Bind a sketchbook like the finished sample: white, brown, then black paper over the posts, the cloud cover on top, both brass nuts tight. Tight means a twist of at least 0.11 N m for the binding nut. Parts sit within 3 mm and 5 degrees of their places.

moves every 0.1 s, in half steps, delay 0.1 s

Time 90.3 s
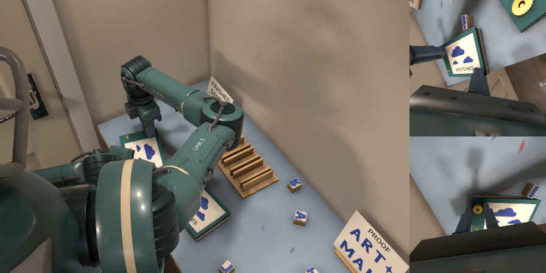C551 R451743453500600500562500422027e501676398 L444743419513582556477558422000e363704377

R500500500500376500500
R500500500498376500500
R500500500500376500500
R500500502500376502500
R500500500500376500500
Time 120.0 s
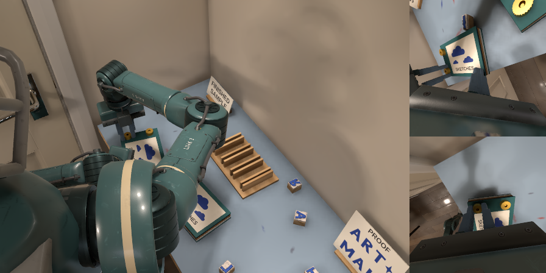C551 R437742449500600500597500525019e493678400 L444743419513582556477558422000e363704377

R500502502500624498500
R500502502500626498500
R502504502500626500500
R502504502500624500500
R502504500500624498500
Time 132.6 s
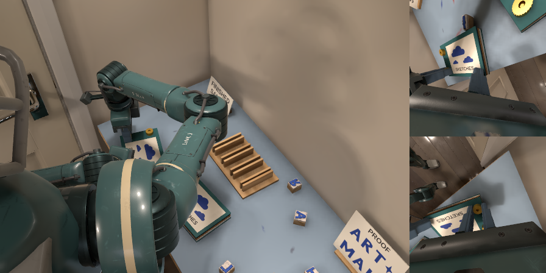C551 R437743449500600500497500600019e493674401 L444743419513582556477558422000e363704377

R500502500500624500500
R500502502500624500500
R500502502500624500500
R500502502500624500500
R500502502500624500500
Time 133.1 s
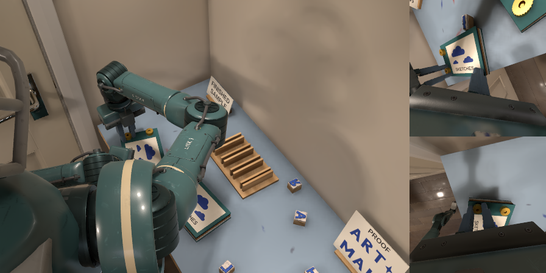C551 R437743449500600500589500546019e493678400 L444743419513582556477558422000e363704377

R500502500500624500500
R500502500500624500500
R500502500498624500500
R502502500498624500500
R502502500500624498500
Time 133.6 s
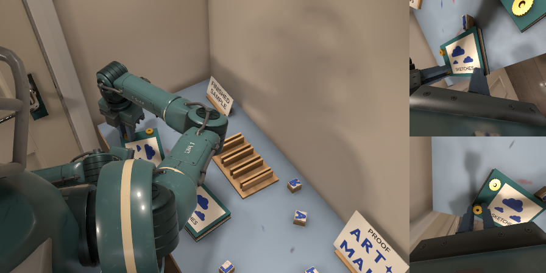C551 R436743449500600500580500440019e492682399 L444743419513582556477558422000e363704377

R502502500500624498500
R502502500498624498500
R502504500498624500500
R502504500498616500500
R502504500498574500500
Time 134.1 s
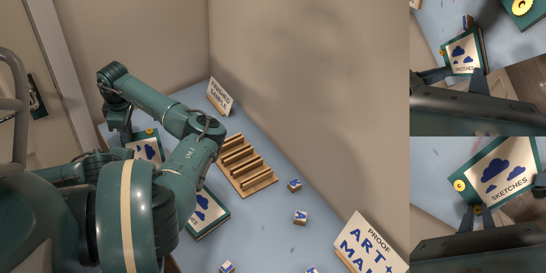C551 R436743450500600500481500402019e491686397 L444743419513582556477558422000e363704377

R502504500498530500500
hold
hold
R502504500498498500510
R502504500500498500508
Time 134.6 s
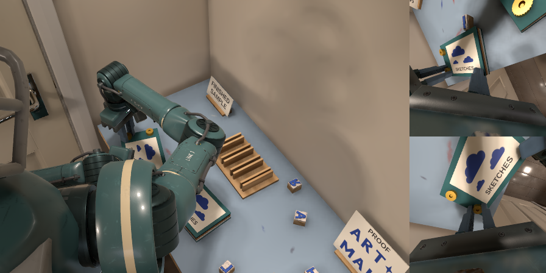C551 R436743450500600500449500414019e490687397 L444743419513582556477558422000e363704377

R500502500
hold
R500502500498492500500
R500500500498450500500
R500500502500404500500
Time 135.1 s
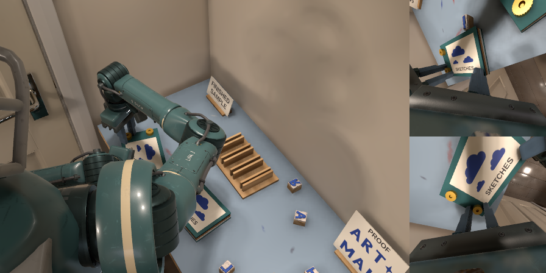C551 R437743449500600500451500413026e491687397 L444743419513582556477558422000e363704377

R498502502500380500500
R498500500500376500500
R498500500500376502500
R498500500500376502500
R500500500500376500500
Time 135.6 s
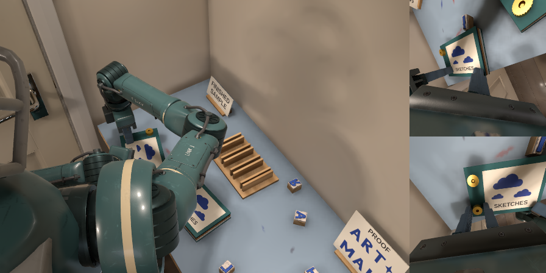C551 R437743449500600500547500412027e492683399 L444743419513582556477558422000e363704377

R500500502500376500500
R500500502500376500500
R500500502500376502500
R500500500500376502500
R502500500500376500500
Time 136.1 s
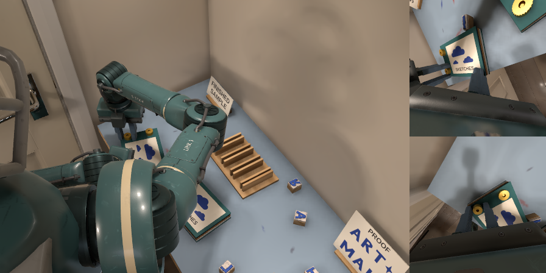C551 R436743449500600500600500504027e492679400 L444743419513582556477558422000e363704377

R500500500500376500500
R500500502500376500500
R500502500500376500500
R500500500500376500500
R500500500500376502500
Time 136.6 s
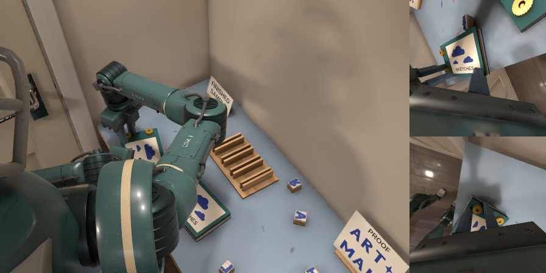C551 R437743449500600500540500592027e493676401 L444743419513582556477558422000e363704377

R500500502498376502500
R500500502500376500500
R498500500500376500500
R500500500500376500500
R500500500500376500500
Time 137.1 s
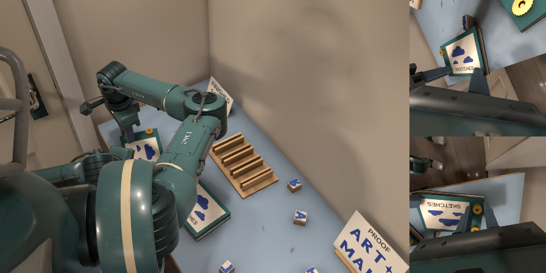C551 R437743449500600500435500576027e493673402 L444743419513582556477558422000e363704377

R500500500500376500500
R500502500500376500500
R500500502500376500500
R500500502500384500483
R500500500500426500500
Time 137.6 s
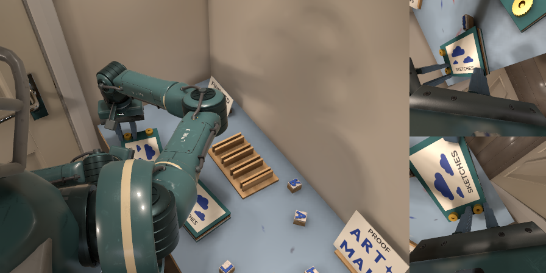C551 R437743449500600500403500474027e493671403 L444743419513582556477558422000e363704377

R500500500500472500500
hold
R500500500500508500500
R500500500500550500500
R500500500500596500500
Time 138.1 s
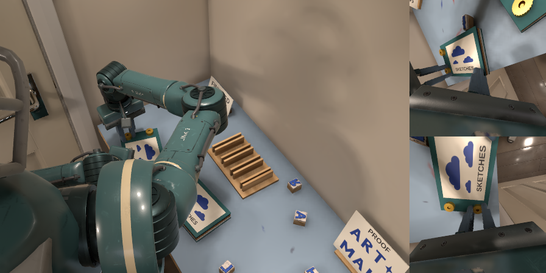C551 R437743449500600500416500446019e493670403 L444743419513582556477558422000e363704377

R500500500500618500500
R500500500498622500500
R500502500498624500500
R500502500500624500500
R500502500500624500500
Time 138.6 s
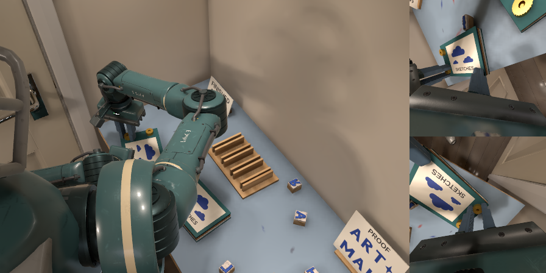C551 R437743449500600500409500541019e493672402 L444743419513582556477558422000e363704377

R500502500500624500500
R500502500500624500500
R500502500500624500500
R500502500500624500500
R500502502498624500500
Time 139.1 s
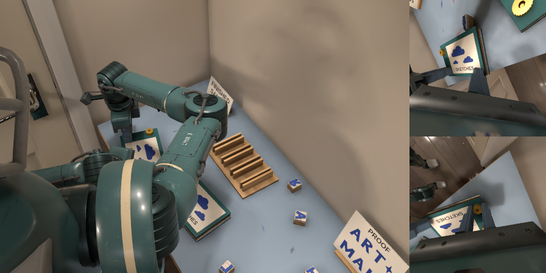C551 R437743449500600500497500600019e493675401 L444743419513582556477558422000e363704377

R500502502498624500500
R500502502500624500500e498518494
R500502502500624498500
R500502502500624498500
R500502502500624500500
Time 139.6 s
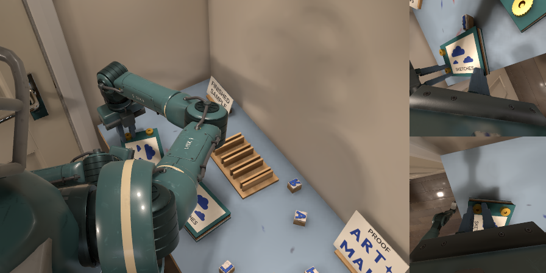C551 R437743449500600500589500546019e493678400 L444743419513582556477558422000e363704377

R500502502500626500500
R500502502500626498500
R500502502500624498500
R502502502500624498500
R502502500500624500500
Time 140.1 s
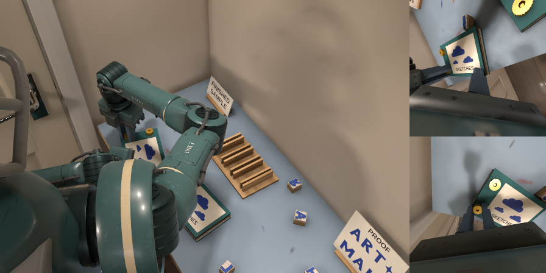C551 R436743449500600500580500440019e492682399 L444743419513582556477558422000e363704377

R502502500500624498500
R500504500500624498500
R500504500500624500500
R500504500500616500500
R502504500498576500500
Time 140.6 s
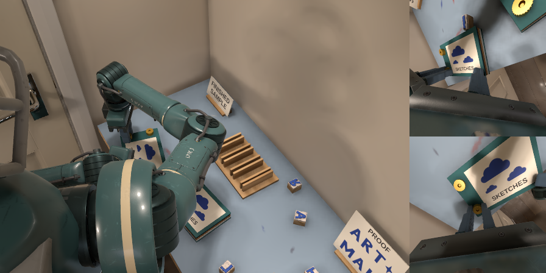C551 R436743450500600500481500402019e491686397 L444743419513582556477558422000e363704377

hold
hold
R500504498500502500500
hold
hold
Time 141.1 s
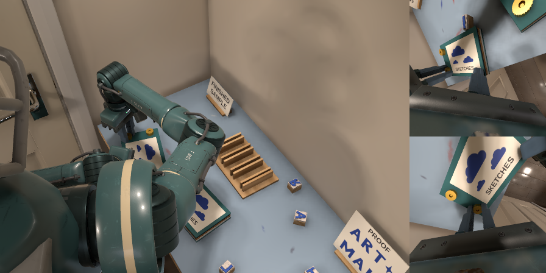C551 R437743450500600501450500413019e490687397 L444743419513582556477558422000e363704377

R500504498498500500510
R500504498498500500508
R502504502
R502504502500498500500
R502504502500492500500
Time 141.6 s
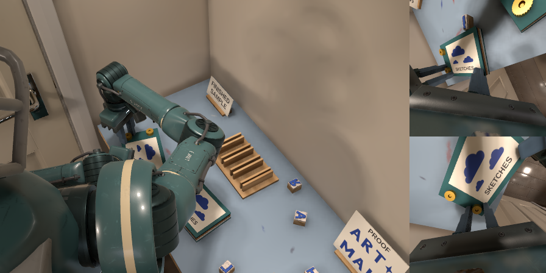C551 R436743449500600500449500414026e490687397 L444743419513582556477558422000e363704377

R502502502500460500500
R502502502500428500500
R500502502500408502500
R498502500500404502500
R496502500500404500500
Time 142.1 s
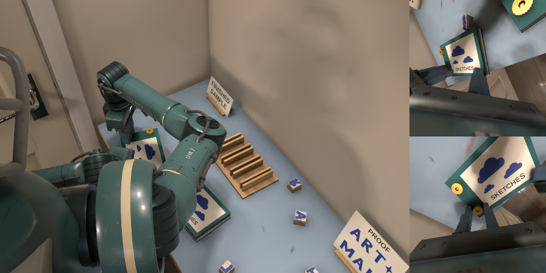C551 R437743450500600500490500401027e491685397 L444743419513582556477558422000e363704377

R496502500500406500500
R498502500498406502500
R500500500498412500483
R500500500500444500500
R498502500500478500500
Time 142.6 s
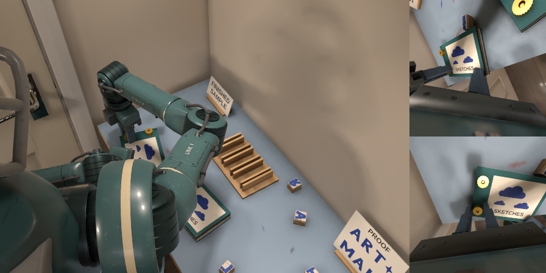C551 R437743450500600500567500426023e492682399 L444743419513582556477558422000e363704377

hold
R500502500500508500500
R500502498500546500500
R500502498500586500500
R500502500500608500500
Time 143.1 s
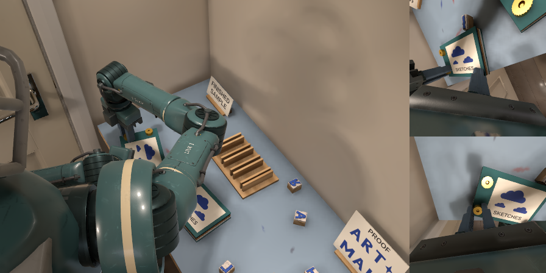C551 R437743450500600500565500424019e492682399 L444743419513582556477558421000e363704377

R500502500500614500500
R500502500500614500500
R500502500500606500500
R500502500500568500500
R500502502500528500500
